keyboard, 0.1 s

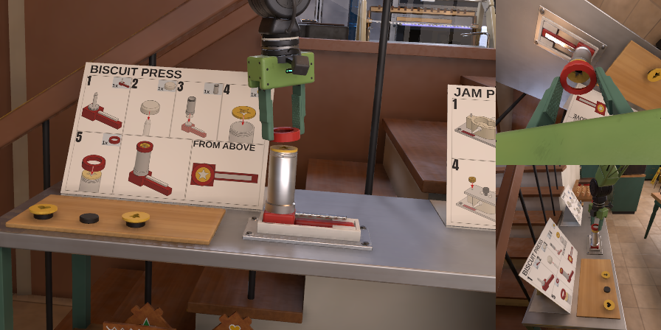R 73 191 1095, 10 99 3, -82 10 -57, 57. Base. Camera 373, 1 22 97, 100 -5 0

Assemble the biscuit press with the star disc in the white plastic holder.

> f4 i1 l1 x11
